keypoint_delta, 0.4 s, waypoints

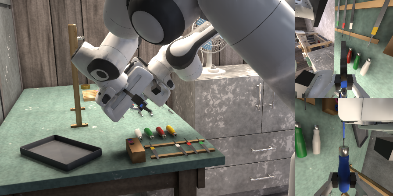R -55 287 1173, -65 71 -27, -66 -71 -27, 21. L -30 289 1077, 65 71 28, -66 71 -26, 11. Camera 424, -1 24 97, 100 3 0

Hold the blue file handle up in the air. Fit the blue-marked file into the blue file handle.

R499501503512513505488487496 L500500504507492501493508496
